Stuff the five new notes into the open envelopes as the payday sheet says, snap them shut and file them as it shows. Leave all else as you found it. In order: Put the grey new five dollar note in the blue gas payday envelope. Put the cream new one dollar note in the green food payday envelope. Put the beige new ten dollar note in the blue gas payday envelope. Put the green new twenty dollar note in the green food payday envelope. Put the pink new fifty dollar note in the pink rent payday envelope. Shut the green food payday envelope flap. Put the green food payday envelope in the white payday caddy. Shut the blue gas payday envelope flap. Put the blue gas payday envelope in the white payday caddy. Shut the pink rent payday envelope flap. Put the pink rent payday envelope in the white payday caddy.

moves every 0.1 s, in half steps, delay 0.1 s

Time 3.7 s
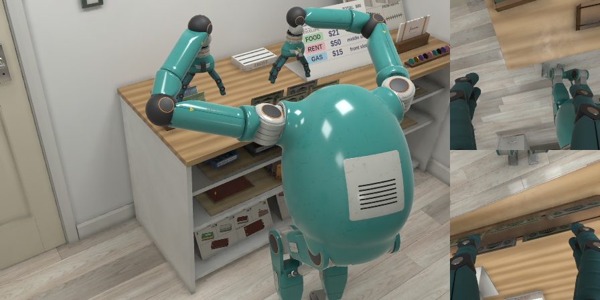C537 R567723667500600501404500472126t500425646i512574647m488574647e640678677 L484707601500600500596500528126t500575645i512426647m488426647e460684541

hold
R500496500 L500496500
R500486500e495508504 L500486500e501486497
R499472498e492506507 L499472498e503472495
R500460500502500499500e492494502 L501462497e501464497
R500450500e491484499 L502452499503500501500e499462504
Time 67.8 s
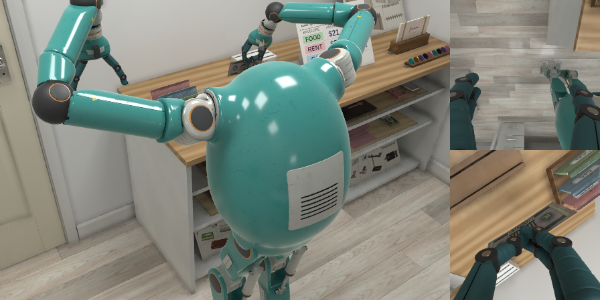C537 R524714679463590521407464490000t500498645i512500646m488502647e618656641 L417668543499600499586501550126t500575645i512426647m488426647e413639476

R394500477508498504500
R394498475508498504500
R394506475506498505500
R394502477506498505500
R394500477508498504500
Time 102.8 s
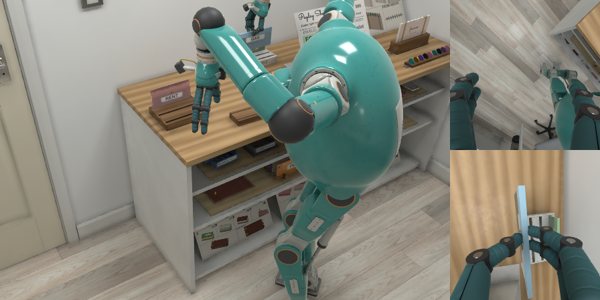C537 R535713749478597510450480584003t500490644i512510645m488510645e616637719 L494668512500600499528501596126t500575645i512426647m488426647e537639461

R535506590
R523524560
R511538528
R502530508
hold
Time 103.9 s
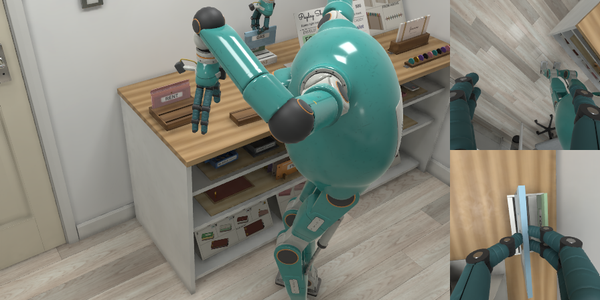C537 R541721766478597510449480584003t500490644i512510645m488510645e614641721 L494668512500600499528501596126t500575645i512426647m488426647e537639461

R501550502
R500548500
R500542500
R500526500
hold
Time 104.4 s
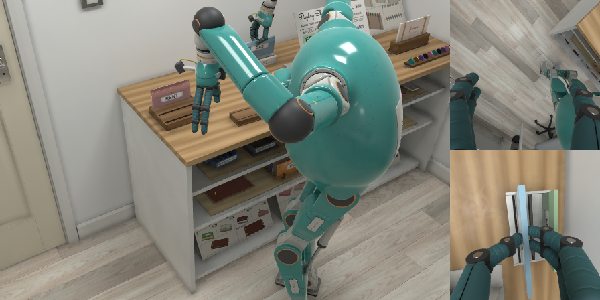C537 R541734767478597510449480583003t500490644i512509645m488510645e611646723 L494668512500600499528501596126t500575645i512426647m488426647e537639461

hold
hold
R500500500497498499500
R500500500495498497500
hold
hold
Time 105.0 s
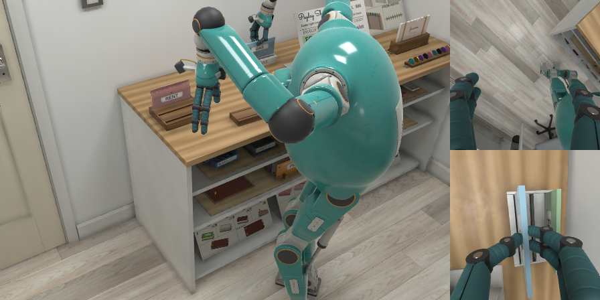C537 R541734767479597508448482583003t500490644i512509645m488510645e610647723 L494668512500600499528501596126t500575645i512426647m488426647e537639461

hold
R501502497
R503506495503502501500
R503508495505502503500
R501508497
R502510499
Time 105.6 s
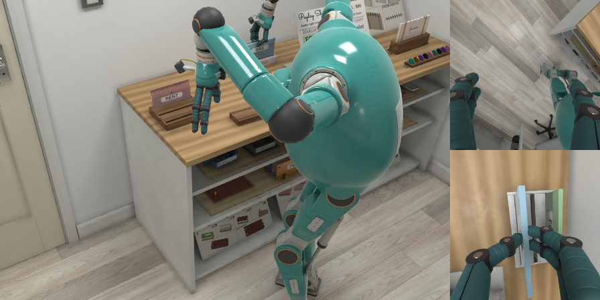C537 R541735766478597509449480583003t500490644i512509645m488510645e611647723 L494668512500600499528501596126t500575645i512426647m488426647e537639461

R501512502
R501510502
R500510500
R499510498
R500510500
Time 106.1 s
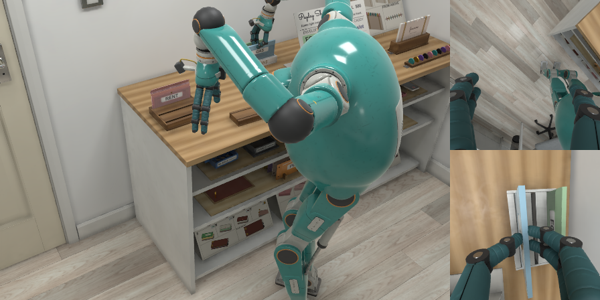C537 R541738766477597510449480583003t500490644i512509645m488510645e610648723 L494668512500600499528501596126t500575645i512426647m488426647e537639461

R500512500
R500512500
R500510500
R502510499
R502510499
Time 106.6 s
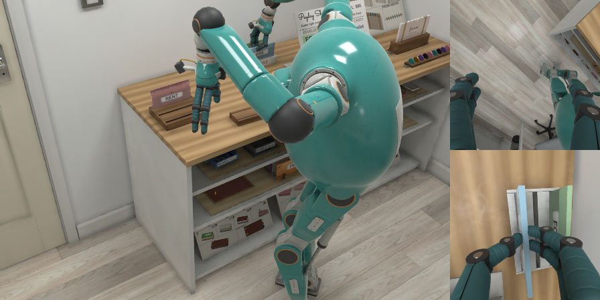C537 R541741766477597510449480583003t500490644i512509645m488510645e610649724 L494668512500600499528501596126t500575645i512426647m488426647e537639461

R500510500
R500508500
R500504500
hold
hold
Rt500509496i500494498m500494498
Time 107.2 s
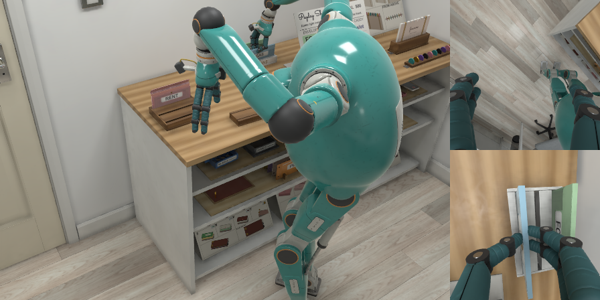C537 R541743766478597510449480583003t500490644i512510645m488510645e609650724 L494668512500600499528501596126t500575645i512426647m488426647e537639461

Rt500499500i500499500m500499500
Rt500498500i500501500m500501500
Rt500498500i500503500m500503500
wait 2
R500482500
R500450500t500498500i500501500
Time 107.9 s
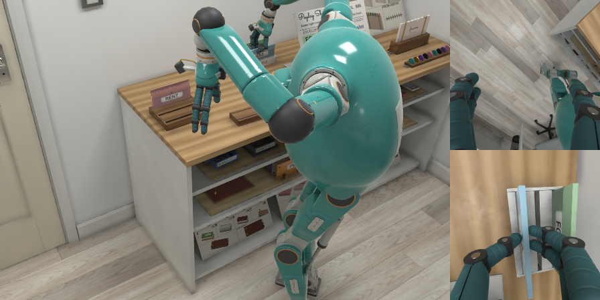C537 R541743766478597510449480583008t500487645i512512646m488512645e609650724 L494668512500600499528501596126t500575645i512426647m488426647e537639461

R492424494t500498501i500501501m500501501
R479416479
R459430463i500501501
R441458445501500502500
R428484432503500501500
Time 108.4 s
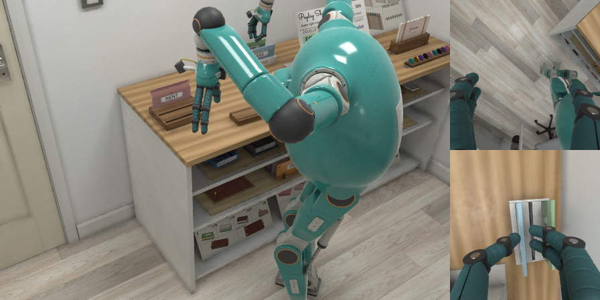C537 R537725762477597510449479583012t500485646i512514646m488514646e612644722 L494668512500600499528501596126t500575645i512426647m488426647e537639461

R423494428
R420498427501500502500e460526513
R423500428501500502500e454530512
R422500426503500501500e445534511
R425504427503500501500
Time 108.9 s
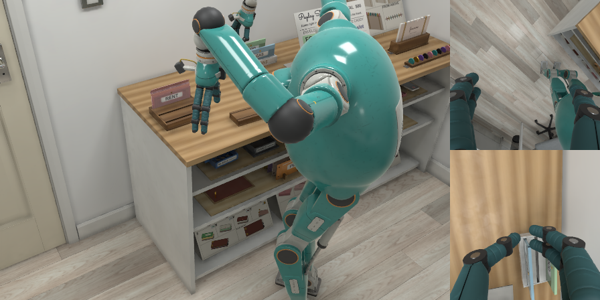C537 R516723743476596512449477583012t500485646i512514647m488514646e603650725 L494668512500600499528501596126t500575645i512426647m488426647e537639461

R423502428
R423496428501500504500
R425502427
R425502427503500501500
R425500427
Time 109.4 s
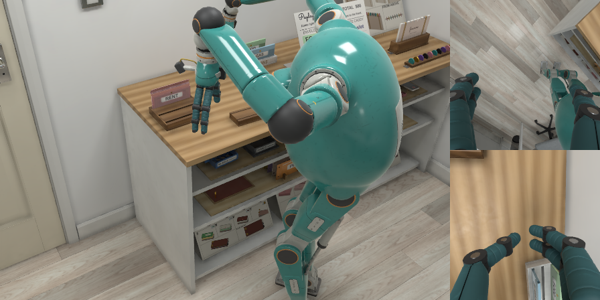C537 R496723723475596513450475583012t500485646i512514647m488514646e584660726 L494668512500600499528501596126t500575645i512426647m488426647e537639461

R423500428503500501500
R423500428e413518471
R425500427503500501500
R425500427503502503500
R425502427
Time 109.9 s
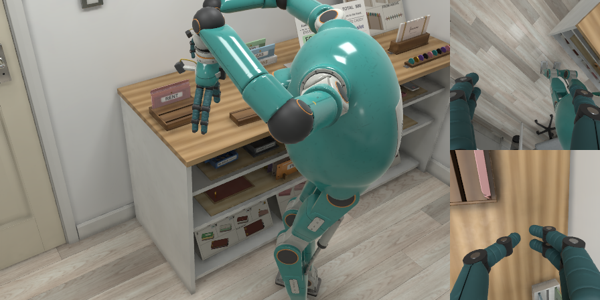C537 R475723703474595515450473582012t500485646i512514647m488514646e561667719 L494668512500600499528501596126t500575645i512426647m488426647e537639461

R423502428503500501500
R423500428
R425500427503500503500
R425500429e431498427
R440510441
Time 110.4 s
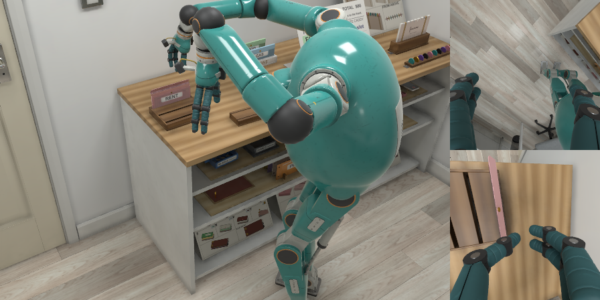C537 R454723683473595517451471582012t500485646i512514647m488514646e538671703 L494668512500600499528501596126t500575645i512426647m488426647e537639461

R465526467
R485534486
R497518497501500502500
hold
hold
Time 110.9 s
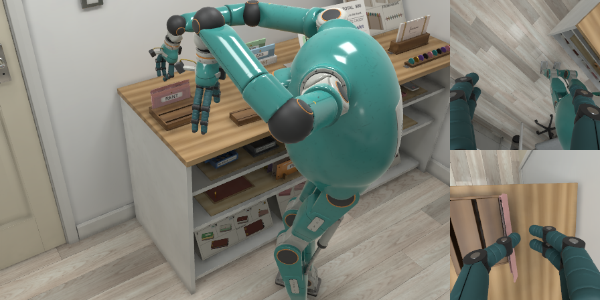C537 R445728674473594518451470582012t500485646i512514647m488514646e530673693 L494668513500600499528501596126t500575645i512426647m488426647e537639461

hold
R498518501
R500534500t500496500i500504500m500505500
R506532494t500495500i500505500
R512518484
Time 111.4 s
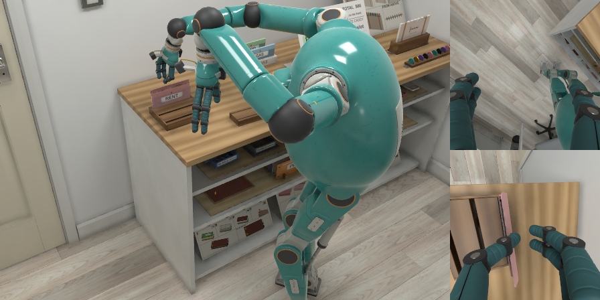C537 R445732674472594518451470582013t500484646i512514647m488514646e530675693 L494668512500600499528501596126t500575645i512426647m488426647e537639461

R514510479
R514508479t500498500
R511512482
R508518485
R505520490t500498500
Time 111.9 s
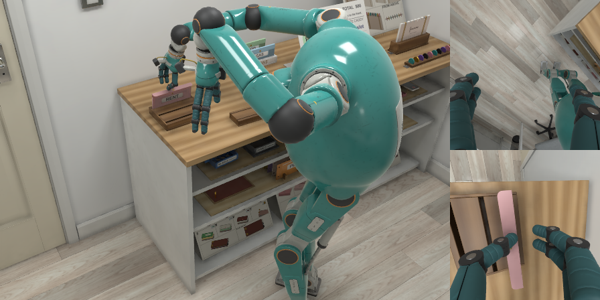C537 R448735670472594518451469582021t500480645i512519647m488519646e531677693 L494668512500600499528501596126t500575645i512426647m488426647e537639461

R503520497t500499500
R501518502t500501500
R499516503t500501500
R497516503
R499516503
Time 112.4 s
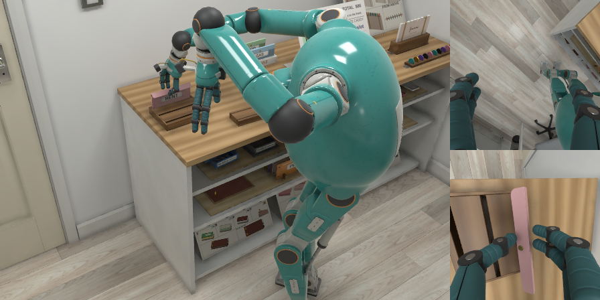C537 R449740669472594518451470582022t500480645i512519647m488519646e531680693 L494668512500600499528501596126t500575645i512426647m488426647e537639461

hold
hold
Rt500504500i500496500m500497500
Ri500495500m500496500
Rt500505500i500495500
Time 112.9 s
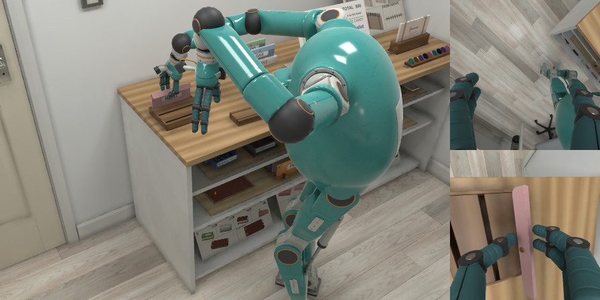C537 R449742669472594518451470582021t500480645i512519647m488518646e532681692 L494668512500600499528501596126t500575645i512426647m488426647e537639461

Rt500499500i500499500m500496500
Rt500505498i500497498m500498499
Rt500513495i500490496m500491497
Rt500521491i500484494m500486494
Rt500519491i500485494m500486494
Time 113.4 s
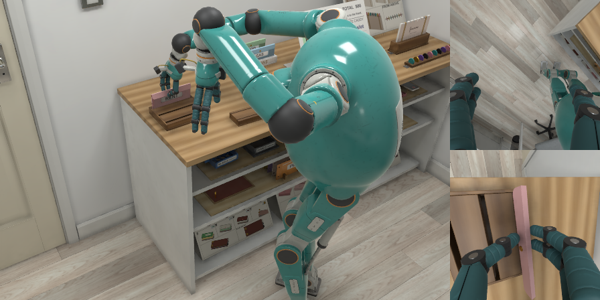C537 R449742669472594518451470582010t500486644i512513646m488514646e532681692 L494668512500600499528501596126t500575645i512426647m488426647e537639461

Ri500486495m500487495
Rt500515493
hold
Rt500516492
hold
R500494500
R500466500e497476505
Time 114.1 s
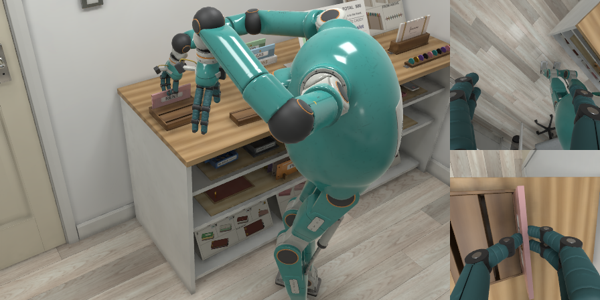C537 R449742669472594518451470582003t500489644i512509645m488510645e532681692 L494668512500600499528501596126t500575645i512426647m488426647e537639461

R498432501
R503406503
R513400507
R533410519
R558428532499500498500
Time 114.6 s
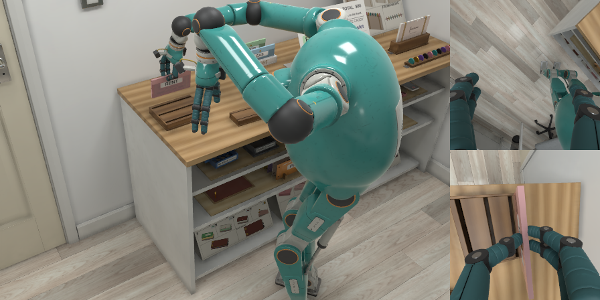C537 R450724670472594518451470582003t500489644i512509645m488510645e532671695 L494668512500600499528501596126t500575645i512426647m488426647e537639461

R581456546497500497500e563470566
R593480550
R596496552497500497500
R597500554497500497500
R593500557497500497500
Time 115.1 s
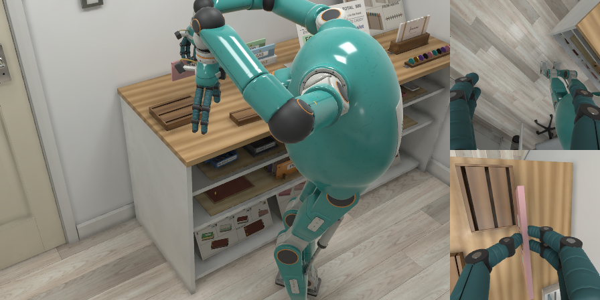C537 R471713681473595517451471582003t500489644i512509645m488510645e550665712 L494668512500600499528501596126t500575645i512426647m488426647e537639461

R592500559497500497500
R589500562497500497500
R585500570497500497500
R578500576497502497500
R573500580
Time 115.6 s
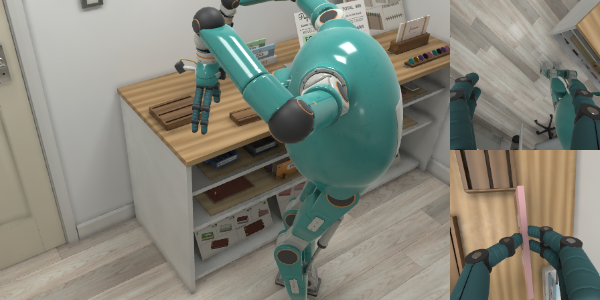C537 R496713698474596514450474583003t500489644i512509645m488510645e577659724 L494668512500600499528501596126t500575645i512426647m488426647e537639461

R568500583497500497500
R564500589
R557500593
R553500595497500499500
R548500598497500497500
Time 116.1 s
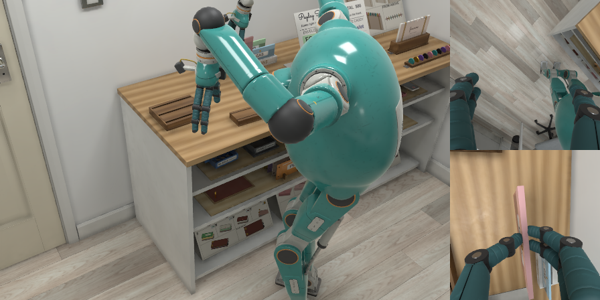C537 R514713722476596512450477584003t500489644i512509645m488510645e602649725 L494668512500600499528501596126t500575645i512426647m488426647e537639461

R544500599
R543500602499500498500
R543500602
R543500602499502498500
R542500600
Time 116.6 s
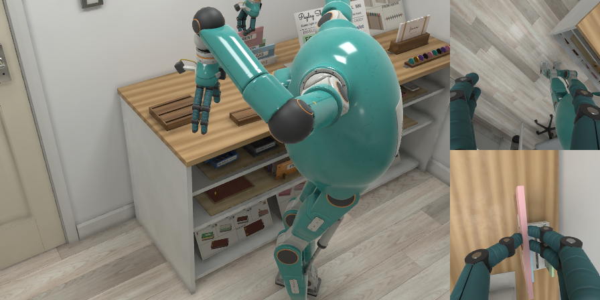C537 R526713749477597510450479584003t500489644i512509645m488510645e610643722 L494668512500600499528501596126t500575645i512426647m488426647e537639461

R539502599499500498500i500487494
R537508591
R526524561499500498500
R513538527
R502530508
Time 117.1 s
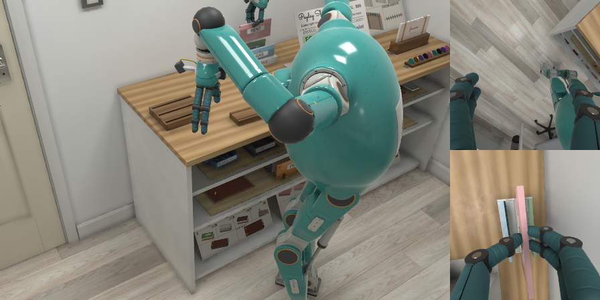C537 R536715773479597509450481585003t500489644i512509645m488510645e608647724 L494668513500600499528501596126t500575645i512426647m488426647e537639461

hold
hold
hold
hold
R499518503
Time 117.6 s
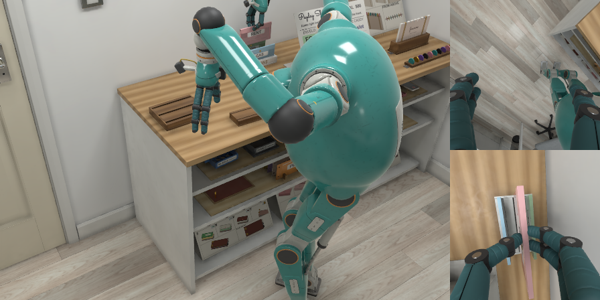C537 R536719774479597509450481585003t500489644i512509645m488510645e607648724 L494668512500600499528501596126t500575645i512426647m488426647e537639461

R498536507499500503500
R497548505
R499550503e489510504
R500550500e487510504
R500540500e493516504
